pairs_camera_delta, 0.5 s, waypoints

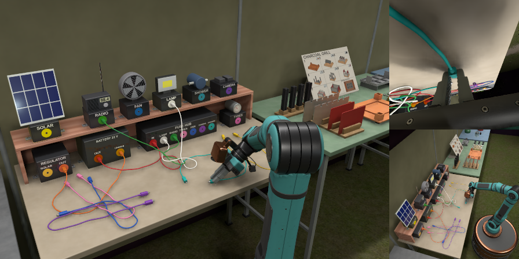R 80 195 1403, -70 70 11, 29 42 -86, 12. Base. Camera 819, -1 -89 -45

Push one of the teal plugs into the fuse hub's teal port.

position x=+2 y=-22 z=-11 rotation rx=+0.0 ry=+0.0 rz=-0.1 grip=-12 | base forward=+0 left=+0 turn_left=+0.0
